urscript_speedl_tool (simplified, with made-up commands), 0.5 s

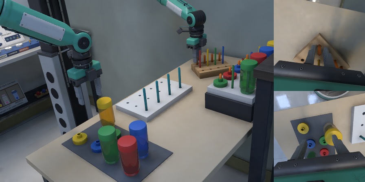R -222 472 905, 0 100 -1, 69 0 73, 70. L 245 564 1377, 0 100 0, 69 0 72, 22. Base. Camera 626, -5 46 89, 99 11 0

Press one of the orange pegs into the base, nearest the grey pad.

right: speedl(in_tool([0.000, 0.000, 0.000, 0.00, 0.00, 0.00]), a=5)
right: rq_move(93)
left: speedl(in_tool([0.000, -0.002, -0.002, 0.00, 0.00, 0.00]), a=5)
left: rq_move(255)
set_base([0.000, 0.000, 0.000])
